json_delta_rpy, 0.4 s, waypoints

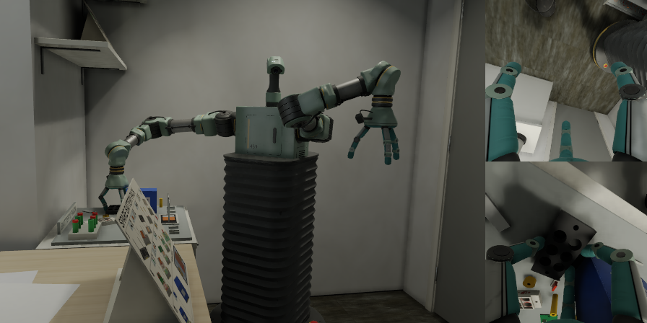R 388 -540 28, 0 0 -100, -62 79 0, 54, tips 0 -44 145, 22 20 141, -22 20 141. L 330 500 334, 0 0 -100, 0 -100 0, 142, tips 0 82 147, 71 -41 147, -71 -41 147. Base. Camera 1593 737 470, -86 -48 -13, -49 87 3

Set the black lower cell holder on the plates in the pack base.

{"right": {"position": {"x": -0.1, "y": 3.2, "z": 93.1}, "rotation": {"roll": 0.0, "pitch": -0.1, "yaw": 0.0}, "grip": 0.27, "thumb": {"thumb_x": 0.0, "thumb_y": 21.7, "thumb_z": -6.3}, "index": {"index_x": -7.7, "index_y": -11.8, "index_z": -4.0}, "middle": {"middle_x": 7.9, "middle_y": -11.9, "middle_z": -4.0}}, "left": {"position": {"x": -0.1, "y": 0.0, "z": 0.1}}}
